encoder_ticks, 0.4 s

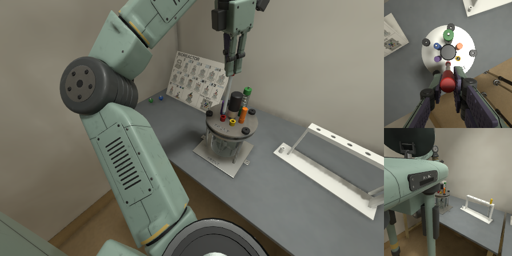R joints -64 116 53 86 60 115 7, 657 80 1190, 12 -12 -99, -74 -68 -1, 17. Torso joints 618. Base. Head 22 45. Camera 232 30 1351, 66 26 -70, 37 -93 0
1323,3365,2650,3026,2733,3360,2124,17,618,0,0,2048,2295,2555

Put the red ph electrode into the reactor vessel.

1327,3360,2658,3027,2731,3359,2121,0,618,0,0,2048,2295,2555
